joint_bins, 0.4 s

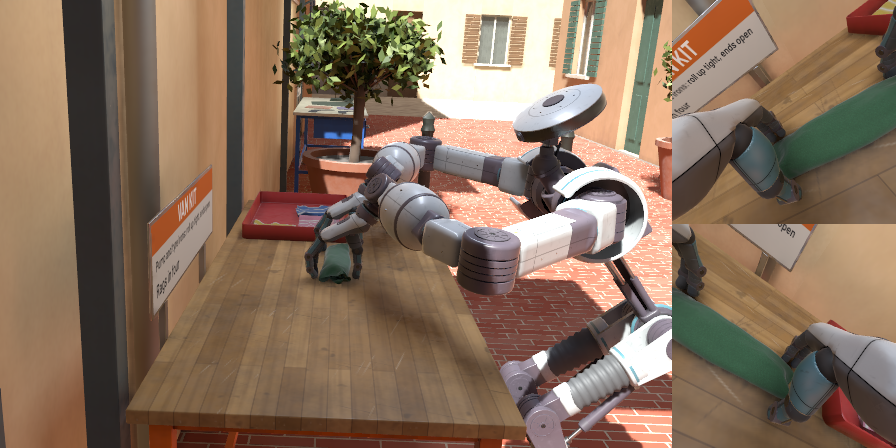R joints 131 51 -93 122 56 -78 76, 727 -132 874, 2 0 -100, 100 -1 2, 80, tips 21 8 153, 30 108 155, 6 108 155. L joints 123 48 -83 119 54 -83 71, 745 114 876, 2 1 -100, -100 2 -2, 90, tips 21 -3 153, 30 -113 155, 5 -113 155. Torso joints 268. Base. Camera 785 1825 1459, -2 -97 -26, -100 1 4

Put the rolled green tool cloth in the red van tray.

131 127 124 127 129 129 128 171 128 128 128 128 128 128 128 128 128 130 128 124 128 127 130 130 193 128 128 128 128 128 128 128 128 128 128 128 128 128
